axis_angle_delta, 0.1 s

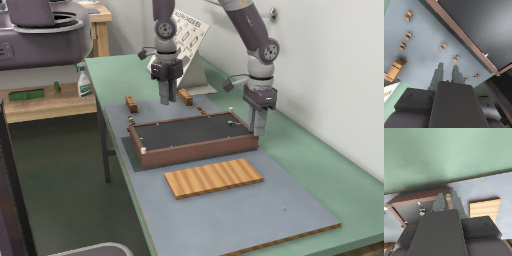R 557 -157 71, 0 0 -100, 0 -100 0, 22. L 374 87 92, 1 0 -100, -85 -53 0, 24. Base. Camera 83 -976 524, 30 85 -44, 94 -33 0

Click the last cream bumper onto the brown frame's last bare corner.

right position: 0.0 0.0 2.5; rotation: -0.48 -0.87 -0.01 0.1
left position: -5.2 2.1 -0.6; rotation: 0.00 0.02 -1.00 14.8
base: 0.0 0.0 0.0
